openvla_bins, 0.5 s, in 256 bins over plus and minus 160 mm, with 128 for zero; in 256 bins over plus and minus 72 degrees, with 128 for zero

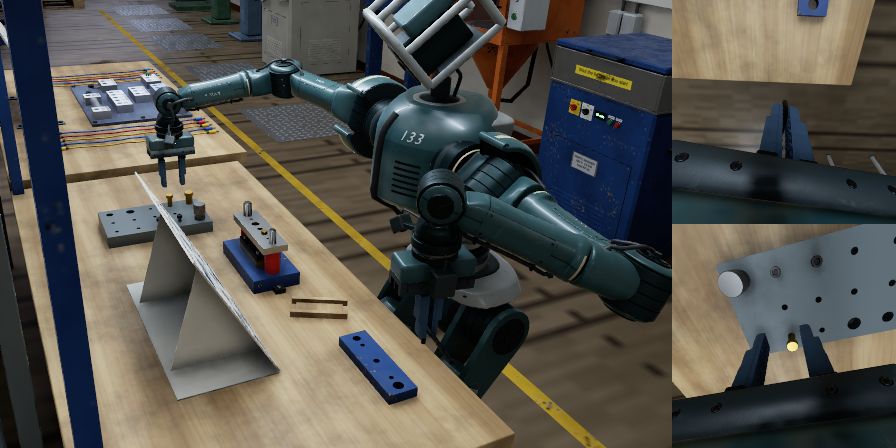R -418 -111 1787, -3 90 43, -90 16 -40, 36. L 131 151 1013, -4 90 44, 96 -9 26, 5. Base. Camera 809, 4 -90 -43

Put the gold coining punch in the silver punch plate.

115 131 157 128 128 128 83 128 128 128 128 128 128 0 128 128 128
